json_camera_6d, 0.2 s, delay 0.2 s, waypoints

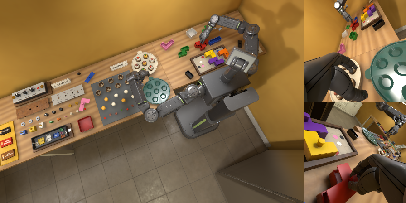R 452 -532 1470, -1 30 95, -65 72 -23, 7, tips 13 30 104, 18 50 105, 3 49 105, -7 27 56, -16 28 53. L -56 -183 1311, 5 28 96, -63 76 -19, 53, tips 13 -7 105, 18 -73 106, 3 -73 105, -7 -28 56, -16 -28 52. Base. Camera 2175, -5 -28 -96
{"right": {"position": [0.452, -0.532, 1.470], "rotation": [0.759, 0.624, -0.188, -0.651, 0.723, -0.230], "gripper": 0.007, "thumb": [0.013, 0.030, 0.104], "index": [0.018, 0.050, 0.105], "middle": [0.003, 0.049, 0.105], "ring": [-0.007, 0.027, 0.056], "little": [-0.016, 0.028, 0.053]}, "left": {"position": [-0.056, -0.183, 1.311], "rotation": [0.777, 0.594, -0.209, -0.628, 0.755, -0.187], "gripper": 0.053, "thumb": [0.013, -0.007, 0.105], "index": [0.018, -0.073, 0.106], "middle": [0.003, -0.073, 0.105], "ring": [-0.007, -0.028, 0.056], "little": [-0.016, -0.028, 0.052]}, "base": [0.000, 0.000, 0.000]}

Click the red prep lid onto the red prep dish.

{"right": {"position": [0.452, -0.532, 1.484], "rotation": [0.708, 0.671, -0.221, -0.706, 0.683, -0.187], "gripper": 0.000, "thumb": [0.013, 0.037, 0.102], "index": [0.018, 0.045, 0.104], "middle": [0.003, 0.048, 0.104], "ring": [-0.008, 0.027, 0.057], "little": [-0.016, 0.028, 0.053]}, "left": {"position": [-0.056, -0.184, 1.310], "rotation": [0.776, 0.594, -0.210, -0.628, 0.755, -0.187], "gripper": 0.053, "thumb": [0.013, -0.007, 0.105], "index": [0.017, -0.074, 0.106], "middle": [0.003, -0.073, 0.105], "ring": [-0.007, -0.027, 0.057], "little": [-0.016, -0.028, 0.053]}, "base": [0.000, 0.000, -0.001]}
